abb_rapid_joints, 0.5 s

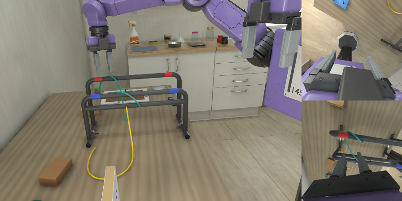R joints 140 26 -11 55 139 97 36, 564 -513 275, -1 1 -100, -100 -3 0, 34. L joints 132 14 95 103 95 117 -127, 290 -43 370, 0 0 -100, 0 -100 0, 94. Torso joints 719. Base. Camera 721 328 487, -34 -86 -38, -92 39 -4
T_ROB_R: MoveAbsJ [139.8,25.6,-10.8,54.8,139.0,96.5,36.1], vmax, fine, tool0;
T_ROB_R: g_MoveTo 34.2;
T_ROB_L: MoveAbsJ [132.3,14.3,95.2,102.5,94.6,116.6,-126.8], vmax, fine, tool0;
T_ROB_L: g_MoveTo 94.0;
Set_torso [718.7];
Set_base [0.0,0.0,0.0];

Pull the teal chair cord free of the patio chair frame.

T_ROB_R: MoveAbsJ [135.6,26.9,-8.2,51.2,138.1,95.6,28.8], vmax, fine, tool0;
T_ROB_L: MoveAbsJ [132.3,14.2,95.2,102.4,94.6,116.7,-126.9], vmax, fine, tool0;
Set_base [-0.1,0.0,0.0];
